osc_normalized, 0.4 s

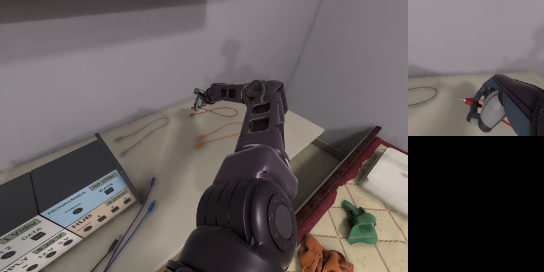R 412 -670 894, 46 24 -86, 46 -89 -1, 2, tips 15 28 90, 15 47 91, 5 38 52, -9 36 47, -18 35 43. Base. Head -65 44. Camera 85 -78 1369, 30 -64 -70, -91 -42 0

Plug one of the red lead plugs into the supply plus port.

[-0.063, 0.327, -0.046, -0.011, -0.009, 0.146, 1.00, 0.000, 0.000, 0.000, 0.004, -0.007, -0.009, 0.000, 0.000, 0.000, 0.000, 0.000, 0.000, 0.000, 0.000, 0.000, 0.000, 0.000, 0.000, 0.000, 0.000]
